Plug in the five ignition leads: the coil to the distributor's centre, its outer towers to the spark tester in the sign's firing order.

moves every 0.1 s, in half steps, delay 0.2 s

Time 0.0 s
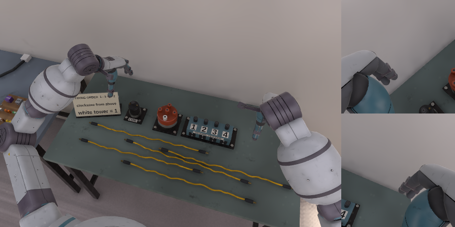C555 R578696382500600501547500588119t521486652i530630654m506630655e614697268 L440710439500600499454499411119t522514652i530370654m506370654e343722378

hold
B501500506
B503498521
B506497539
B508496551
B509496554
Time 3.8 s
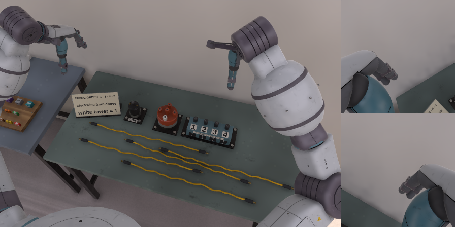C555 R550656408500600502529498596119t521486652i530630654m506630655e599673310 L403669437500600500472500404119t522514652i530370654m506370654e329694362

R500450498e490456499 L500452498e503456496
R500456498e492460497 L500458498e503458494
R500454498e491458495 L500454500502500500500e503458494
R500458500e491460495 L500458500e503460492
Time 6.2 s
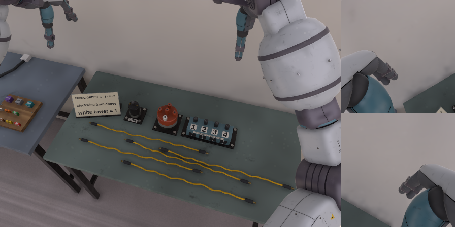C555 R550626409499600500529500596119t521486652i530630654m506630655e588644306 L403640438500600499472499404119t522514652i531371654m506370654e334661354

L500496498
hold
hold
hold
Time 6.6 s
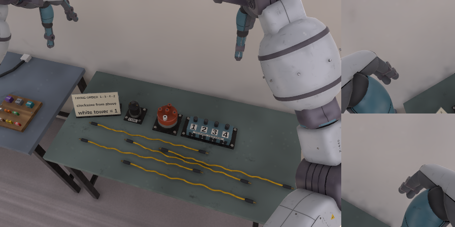C555 R550626408499600500529500596119t521486652i530630654m506630655e588644306 L403639438500600499472499404119t522514652i533371654m509370654e334661354

hold
Ri502500500m501500500
Ri503500500m502500500
Ri503500500m503500500
hold
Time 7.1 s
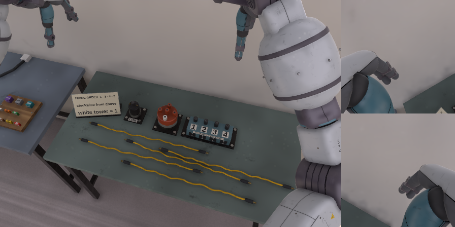C555 R550626409499600500529500596119t521486652i530629654m506630655e588644306 L403640438500600499472499404119t522514652i533371654m509370654e335661354

hold
hold
hold
E499500
E486506
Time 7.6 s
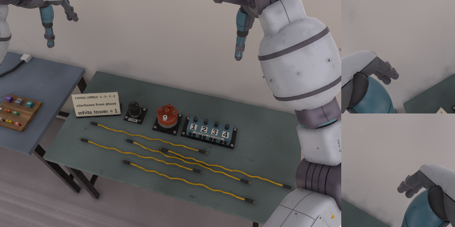C555 R550626409499600500529500596119t521486652i533629654m509630655e588644306 L403639438500600499472499404119t522514652i533371654m509370654e335661354

E465514
E449520
E451519
hold
hold
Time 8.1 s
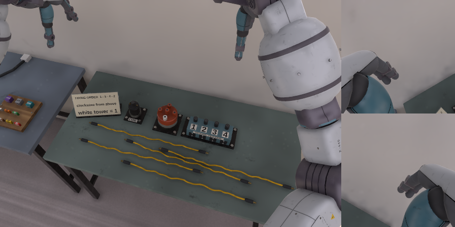C555 R550626408500600500529500596119t521486652i533629654m509630655e588644306 L403639438500600499472499404119t522514652i533371654m509370654e335661354

hold
hold
hold
hold
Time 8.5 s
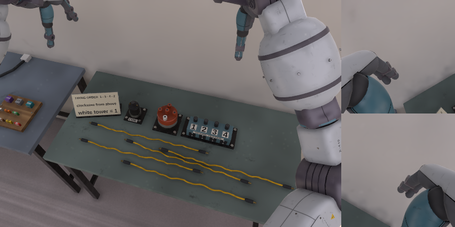C555 R550626408500600500529500596119t521486652i533629654m509630655e588644306 L403639438500600499472499404119t522514652i533371654m509370654e335661354

hold
R492524488514494497500t500503501i501494501m500497500 L506530498499508509500t500497501i501506501m500503500
R483552476530488496500t500506501i501491501m500493500 L514562497498518518500t500494501i501509501m500507500
R480576467540484494500t500509501i500489501m500490500 L523588494500524523500t500491501i500511501m500510500
R480580462543480491500t500510501i500489500m500489500 L527590492502526525500t500489501i500511500m500511500
R475584460545476488500t500511500i500489500m500489500 L522592490507526525500t500489500i500511500m500511500
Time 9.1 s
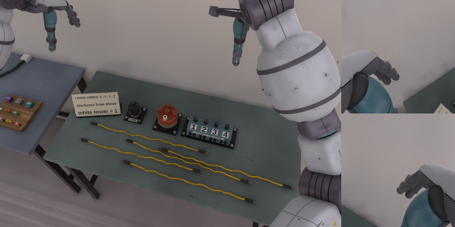C555 R548631407502599511525489596117t522489653i534624655m509627654e592651301 L404646437494600498466496406117t522511653i534376655m509373654e334663354

R472584463543474485500t500511500i500489500m500489500e549588393 L517592490513526525500t500489500i500511500m500511500
R473582467541472483500t500511500i500490500m500489500e542576392 L515588488517524524500t500489500i500510500m500511500
R475580471539472480500t500510500i500490500m500489500e534568392 L513586489520522520500t500489500i500510500m500511500
R478580474537470478500t500511500i500489500m500489500 L511582490523522517500t500489500i500511500m500511500
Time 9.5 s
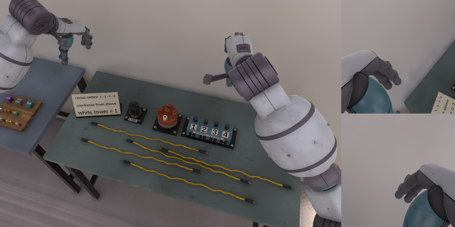C555 R543650400508588547504453588086t522504653i534608655m509612654e605676275 L409668436473596510447494415086t522496653i534392655m509388654e330672349

R480578475537468478500t500510500i500489500m500489500 L511578490526522514500t500490500i500511500m500511500
R484576478534466477500t500510500i500489500m500489500 L509576488530522513500t500491500i500511500m500511500
R484574480532466476500t500509500i500489500m500489500 L507572489532524512500t500491500i500511500m500511500
R486570484529464475500t500509500i500494500m500489500 L504568488533528509500t500491500i500506500m500512500
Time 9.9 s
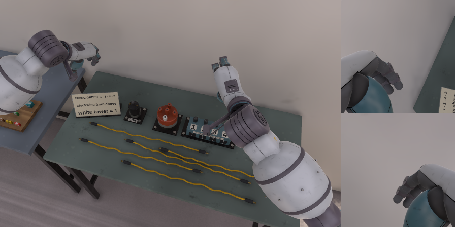C555 R539666396509570570476433570060t522516653i534595655m509598655e609687254 L411685435465588532435501424060t522483653i534405655m509402655e322679340

R487572488529462473500t500509500i500494500m500494500 L502570489533530509500t500490500i500506500m500506500
R492568488526462472500t500510500i500496500m500495500 L500566489533532509500t500491500i500504500m500505500e446504437
R492568490524462472500t500502499i500496499 L499564490532534508500t500498499i500504499e448496438
R494566494522462471500t501514497i499490498m500490498 L497562491532536508500t501487497i499510498m500510498e451494439
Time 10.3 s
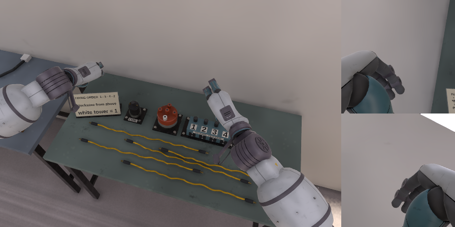C555 R536678394503555584450428548041t522526654i534587655m509587655e611690243 L411698434467576556422511438041t522474654i534413655m509413655e314682331

R496566495517460471500t500501500i500499500m500498500 L497562491533538509500t500499500i500501500m500502500
R496560495515460469500t500505499i500498500m500498499 L494558494532542512500t500494499i500502500m500503499
R499558496513460470500t499496501i501504501m500503501 L492556494528544513500t499503501i501496501m500497501
R497558499508460469500 L490556495526544512500
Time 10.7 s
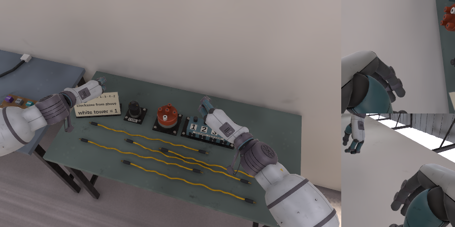C555 R533692392489541590425437519023t522536652i533579654m509580654e614683239 L412710433480557580408518464023t522464652i533421654m509420654e303682318

R500556500506462470500 L490554497524544515500
R499552503504462469500i500501500 L491550499521546518500i500499500
R499552503502462470500 L489544500517546519500
R499542504499468473500 L488534502512540517500
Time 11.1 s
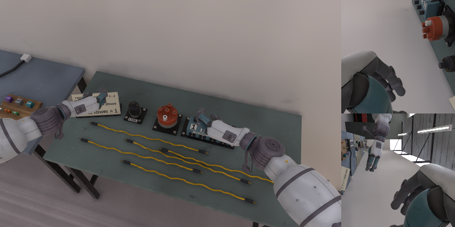C555 R532703391472538588411456491030t521533653i534582655m509583654e616672246 L412721432504538592401511499029t522466653i534418655m509417654e298680311

R499536503498474475500 L488532502508532516500e504460522
R499530503498476477500 L490528501506532517500e508474523
R497534503495472474500 L490530501506536521500
R497542503494470470500 L489536504505540526500
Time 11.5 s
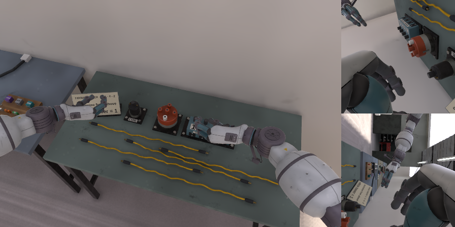C555 R531713392460544581409474469030t521532653i534583655m509583654e614666256 L411729432527530592404497529029t522467653i534417655m509417654e298672314

R496540508493468469500 L489534506502542529500
R496542508491468469500 L489532506501542532500
R496540508489470470500 L490528508498542535500
R496538506487472471500 L492528507496540536500
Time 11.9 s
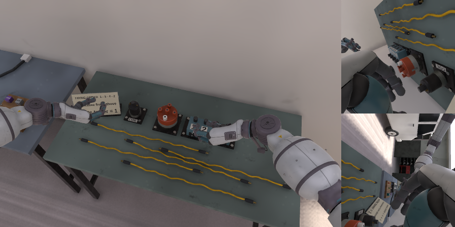C555 R530722391454555570414491450030t521532653i534583655m509583654e611662268 L410736431547533582419479555030t522467653i534417655m509417654e301668320

R494536506487474469500 L493524509492538537500
R494538506487474469500 L494524508490536538500
R493536509485474469500 L497522510489534540500
R493538509485476469500 L499522509487532541500
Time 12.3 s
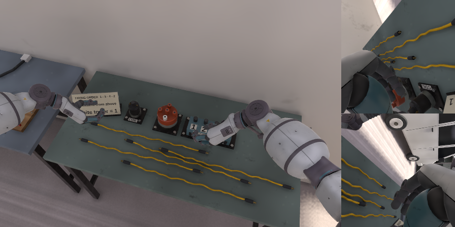C555 R529731392454570554426504433030t521532653i534583655m509583654e605657282 L408743431560548564447463577030t522467653i534417655m509417654e307666329

R493536509485476469500 L500518511485530541500
R493536509483478470500 L501520508483528542500
R491536510481480471500 L503518509481526543500
R491536510481480471500 L505520509479524543500
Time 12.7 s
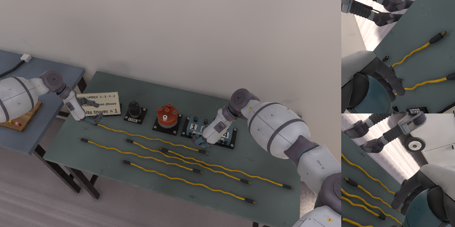C555 R528740393462584538442510419030t521532653i534583655m509583654e595653297 L407749431556570544480460589030t522467653i534417655m509417654e319663342

R491536510481480471500 L507520508479522543500
R491536510481482471500 L509520507478520546500
R490538508481484471500 L509520507476518547500e619490566
R490538508481484471500 L511524507476516545500e627494559
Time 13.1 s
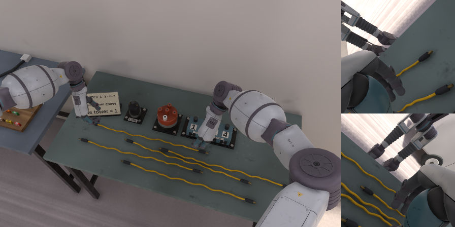C555 R527748394476595520457508410030t521532653i534583655m509583654e581652312 L406755431538590523508472596030t522467653i534417655m509417654e337662355

R491548510482486473500 L509530507479512542500e621512546
R489558510484490478500 L506538504482508534500e609528531
R490572508492494488500 L500550500490504520500
R490570508 L498550501
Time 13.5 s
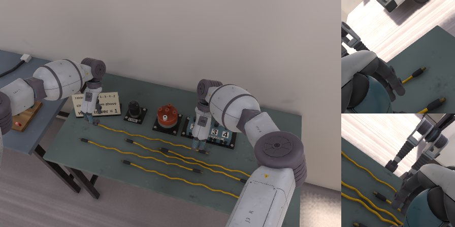C555 R526757395495600505469503405030t521532653i534583655m509583654e564655325 L405761431509600504526494596030t522467653i534417655m509417654e362662367

R494546502 L499532496
L501510497
hold
R499502498500500500500
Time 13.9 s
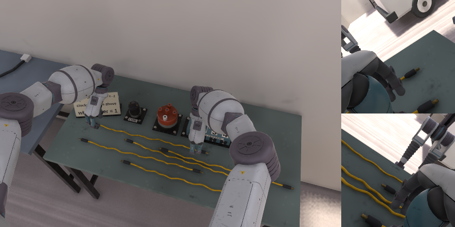C555 R525771396500600500472500404030t521532653i534583655m509583654e554665330 L403771431499600499528501596030t522467653i534417655m509417654e371669369

hold
hold
hold
hold
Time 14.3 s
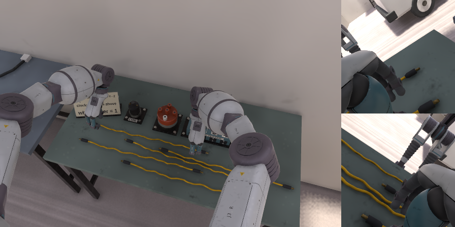C555 R525771396500600500472500404030t521532653i534583655m509583654e554665330 L404771431499600500528500596030t522467653i534417655m509417654e371668369

L479518512
L460536525499500498500
L463542522
L481534513
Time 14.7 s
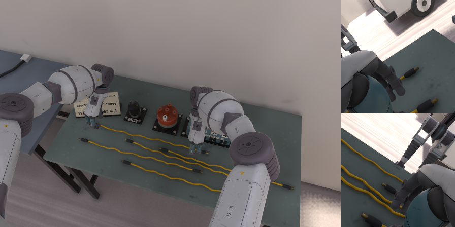C555 R525770396500600500472500404030t521532653i534583655m509583654e554665330 L402771432500600500528500596030t521467653i534417655m509417654e372669369

L493526505
L499522498
L499514498
hold
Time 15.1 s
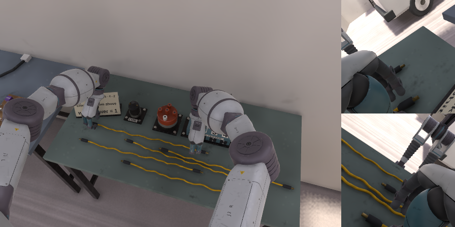C555 R525770397500600500472500404030t521532653i534583655m509583654e554665330 L397779436501600499528500596030t521467653i534417655m509417654e377676368

hold
hold
L500506500
L502512499
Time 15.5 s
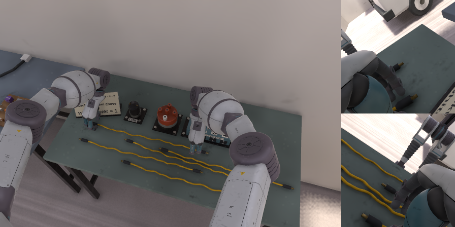C555 R525770396500600500472500404030t521532653i534583655m509583654e554665330 L397781435500600500528500596030t521467653i534417655m509417654e378677368

L502510499
hold
hold
Lt500501501
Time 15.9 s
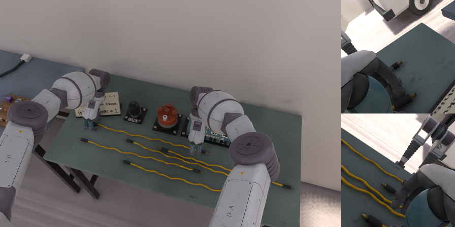C555 R525770396500600500472500404030t521532653i534583655m509583654e554665330 L397783435500600500528500596029t522467653i534417655m509417654e379678368

L500504500
L500508500
L500514500
L500516500t500502500
Lt499503500
hold
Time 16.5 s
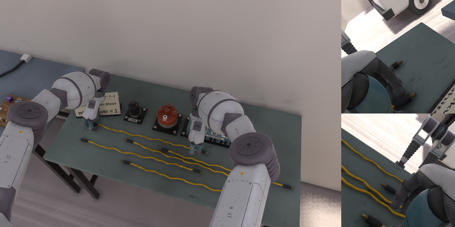C555 R525770396500600500472500404030t521532653i534583655m509583654e554665330 L397783436500600501528499596028t522466653i534417655m509417654e379678368

Lt499504501
R501502504t500501500i500498500m500498500
R515520499t500505500i500495500m500495500 Li500499500m501499500
R526538495
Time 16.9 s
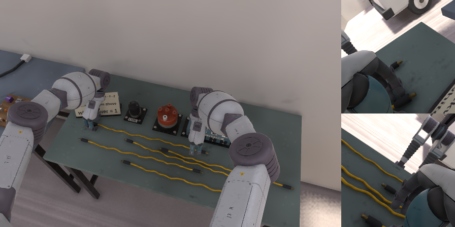C555 R525771396500600500472500404030t521532653i534583655m509583654e554665330 L397783436500600501528499596028t522466653i534417654m509417654e379678368

R522544496 Lt499505501
R513538502t500506499i499497499m500497499
R503528503t500499500i499500500m501500500
R501522504t500501500i500499500m500499500e489508504 Li500499501m500499501
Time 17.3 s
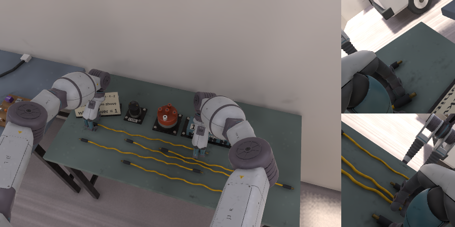C555 R529778394500600500472500404021t522537653i534578655m509578654e554670329 L397783436500600501528499596029t522466653i534417654m510417654e378678368

R499516504t500502500i500498500m500498500 Lt499506502
R501516502t500504499m500498499
R500514500t500501500i500501500m500501500
Lt499507501i500499500m499499500
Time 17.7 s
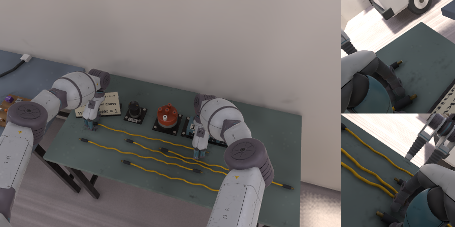C555 R530782395500600501471501404019t521537653i533576654m509576654e551672329 L397783436500600501528499596029t521466653i534417655m509417655e379678368

Rt501500501
hold
R498508501t501503500 Lt500507501
R501502504t501504500 L499506498
